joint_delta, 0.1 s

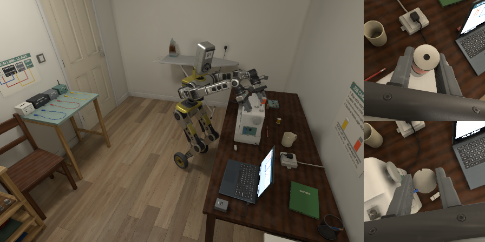R joints 116 26 -88 50 -88 81 13, 655 -210 375, 56 13 -82, 23 -97 0, 32. L joints 110 -6 -73 35 -110 74 25, 668 -36 379, 68 -20 -71, -29 -96 0, 30. Torso joints 287. Base. Camera 1174 -1342 1090, -59 57 -57, 71 71 -3

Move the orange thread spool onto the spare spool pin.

R500500500500500500500468 L497503499506499499503470 B500500500
